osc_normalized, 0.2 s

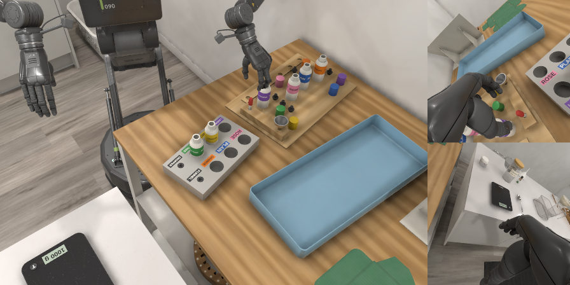R 518 -220 316, 0 0 -100, 100 0 0, 96, tips 15 -12 123, 21 106 124, 4 106 125, -13 107 122, -28 104 102. L 421 403 175, 0 0 -100, -88 -48 0, 56, tips 15 -11 124, 24 -82 125, 6 -82 125, -10 -40 66, -21 -40 59. Base. Camera 1396 43 1081, -62 14 -77, 22 98 0

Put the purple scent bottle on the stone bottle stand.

[-0.002, 0.001, 0.001, 0.000, 0.000, 0.000, -1.00, 0.000, 0.000, 0.000, 0.000, 0.000, 0.000, 0.000, 0.000, 0.000, 0.000, 0.000, 0.000, 0.000, 0.000, 0.000, -0.140, 0.211, -0.027, -0.004, -0.001, 0.067, -0.16, 0.000, 0.000, 0.000, 0.000, 0.000, 0.000, 0.000, 0.000, 0.000, 0.000, 0.000, 0.000, 0.000, 0.000, 0.000, 0.000, 0.000, 0.000]
